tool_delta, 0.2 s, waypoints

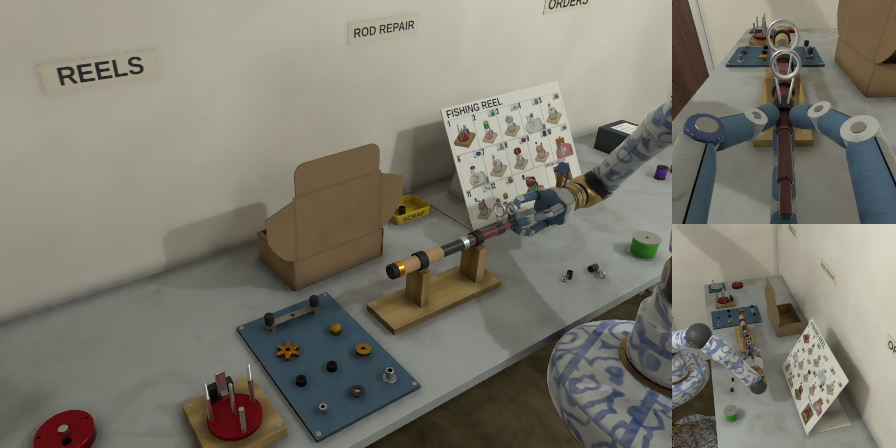R 378 594 1009, -85 7 -52, -42 50 76, 8, tips 0 -13 146, 10 7 145, -9 5 146. Base. Camera 703, -1 51 86, 100 1 0

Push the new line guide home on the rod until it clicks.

R500499507501499500492t500502499i497498499m503498499 B500500501
